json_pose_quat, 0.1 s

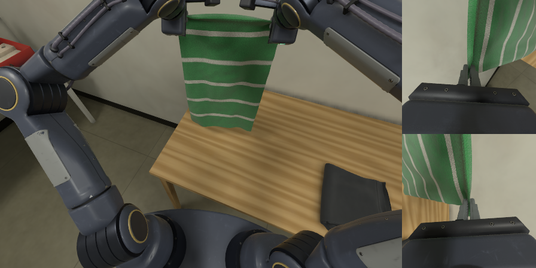R 566 -108 564, 85 0 -53, 53 1 85, 5. L 570 132 563, 85 0 -53, -53 0 -85, 4. Base. Head 8 55. Camera 44 10 780, 57 8 -82, 14 -99 0
{"right": {"position": [0.566, -0.108, 0.564], "rotation": [0.345, 0.617, 0.619, 0.341], "gripper": 0.005}, "left": {"position": [0.570, 0.132, 0.563], "rotation": [0.342, -0.619, 0.619, -0.341], "gripper": 0.004}, "base": [0.000, 0.000, 0.000], "head": [0.139, 0.959]}

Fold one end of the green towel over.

{"right": {"rotation": [0.346, 0.617, 0.619, 0.341], "gripper": 0.004}, "left": {"rotation": [0.343, -0.619, 0.619, -0.341]}, "head": [0.137, 0.959]}
